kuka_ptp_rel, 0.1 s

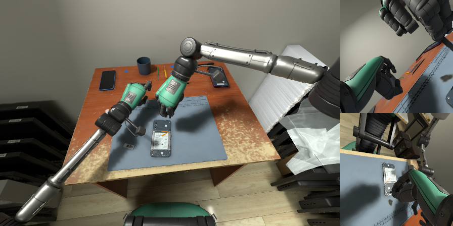R joints 91 25 -93 81 117 -78 -95, 462 -5 845, 11 4 -99, -80 60 -6, 0, tips 13 38 125, 21 48 122, 4 54 123, -9 33 67, -19 34 62. L joints 13 29 -27 105 -3 -8 23, 582 95 824, 73 -26 -63, -52 38 -76, 10, tips 17 -29 107, 18 -65 108, 6 -43 74, -10 -40 66, -21 -40 60. Torso joints 216. Base. Head 0 44. Camera 148 0 1257, 60 0 -80, 0 -100 0

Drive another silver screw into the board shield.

R: PTP_REL {A1 -0.04, A2 0.14, A3 0.01, A4 0.24, A5 -0.07, A6 0.21, A7 0.28}
R: GRIP(0.4)
L: GRIP(10.3)
